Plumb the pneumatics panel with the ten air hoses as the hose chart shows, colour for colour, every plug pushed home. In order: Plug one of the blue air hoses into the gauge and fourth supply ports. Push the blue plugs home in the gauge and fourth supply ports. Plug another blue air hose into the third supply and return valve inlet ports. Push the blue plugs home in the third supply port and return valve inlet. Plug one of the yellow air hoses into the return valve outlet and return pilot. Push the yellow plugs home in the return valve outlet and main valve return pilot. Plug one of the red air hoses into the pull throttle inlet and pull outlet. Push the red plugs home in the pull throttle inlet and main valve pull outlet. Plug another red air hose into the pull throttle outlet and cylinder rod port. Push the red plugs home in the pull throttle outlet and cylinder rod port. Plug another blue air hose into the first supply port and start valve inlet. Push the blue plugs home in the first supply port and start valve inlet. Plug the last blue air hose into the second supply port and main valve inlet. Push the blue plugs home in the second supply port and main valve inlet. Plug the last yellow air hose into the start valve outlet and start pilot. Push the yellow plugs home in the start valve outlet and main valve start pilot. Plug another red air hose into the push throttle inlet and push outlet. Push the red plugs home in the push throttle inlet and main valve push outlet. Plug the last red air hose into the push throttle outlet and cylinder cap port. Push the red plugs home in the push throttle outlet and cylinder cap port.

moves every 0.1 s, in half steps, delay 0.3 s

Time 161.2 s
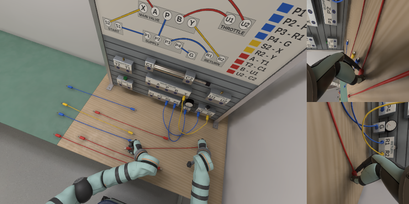C560 R596699298557582502499499600003t512529605i513552607m506536562e561680204 L492699294443582501501502400005t512473604i513448605m506463562e448678247

Rt502513495i503484494 Lt501495498i501507497
Rt502513496i503483494m500500497 Lt502490496i502512495m500500497
Rm500500497 Lt502487496i503514495
Lt502487496i502512496
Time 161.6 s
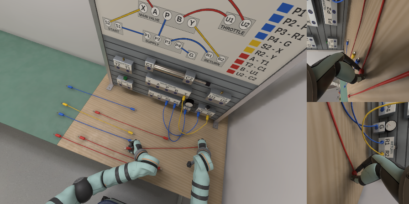C560 R596699298557582502499498600001t513530604i513551606m506536560e561680204 L492699294443582501501502400003t512472604i513449606m506463562e448678247

R499498497m500500497 L498498499498502499500m500500497
R494484498499496502500 L499494497496510498500
R486466498498494504500 L499488497493520495500m500500497
R472442499498492506500t501511496i502486495m500500498 L500478496491530492500t502490497i502510497
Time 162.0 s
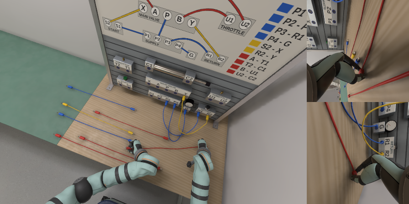C560 R596699298557582502499499600001t513530604i513551606m506537557e561680204 L492699294443582501501501400002t512471604i513450605m506463559e448678247

R458428497499488508500t500507498i501490497 L499470493489540491500t501491497i501509497m500500498
R446426494501486509500i501491497m500501498 L499464491490544489500t502490497i502510497m500500498e449478548
R436430492499486508500t501509497i502490497 L502458490490544489500t502489496i502512496m500500498e450470550
R431434488499484508500t501511496i502489496 L504454491490546489500t501488496m500500498e454470546
